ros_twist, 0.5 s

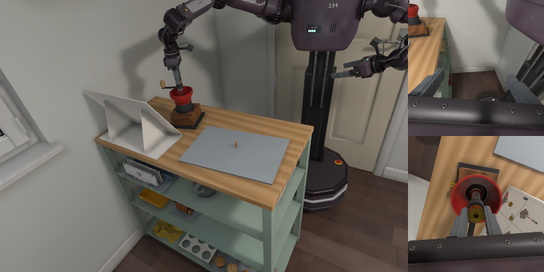R 519 -572 1112, 0 0 -100, 93 37 0, 27. L 289 103 1088, -31 -88 -36, -95 33 0, 110. Base. Camera 1443 98 1574, -69 -44 -58, -44 89 -15

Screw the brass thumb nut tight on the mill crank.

right_twist: {linear: {x: 0.000, y: 0.000, z: 0.004}, angular: {x: 0.00, y: 0.00, z: 0.00}}
right_gripper: {position: 0.042}
left_twist: {linear: {x: 0.000, y: 0.000, z: 0.000}, angular: {x: 0.00, y: 0.00, z: 0.00}}
left_gripper: {position: 0.110}
cmd_vel: {linear: {x: 0.000, y: 0.000}, angular: {z: 0.000}}
